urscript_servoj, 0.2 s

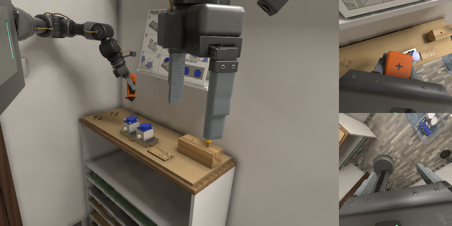R joints -28 136 36 114 -71 35 145, 441 -395 467, 0 0 -100, 0 -100 0, 110. L joints 81 77 -84 110 -61 -17 115, 528 493 265, 50 -2 -87, -5 -100 0, 42. Torso joints 917. Base. Camera 316 -661 570, 32 88 -35, 95 -32 5
servoj([-0.4810, 2.3669, 0.6341, 1.9915, -1.2429, 0.6148, 2.5352]) # right
rq_move(0) # right
servoj([1.4102, 1.3369, -1.4722, 1.9199, -1.0627, -0.3051, 2.0091]) # left
rq_move(158) # left
set_torso([0.917])
set_base([0.000, 0.000, 0.0000])

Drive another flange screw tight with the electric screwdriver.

servoj([-0.4791, 2.3650, 0.6336, 1.9936, -1.2434, 0.6141, 2.5353]) # right
servoj([1.4052, 1.3389, -1.4730, 1.9233, -1.0563, -0.3089, 2.0087]) # left
rq_move(181) # left
set_base([0.000, 0.000, 0.0003])
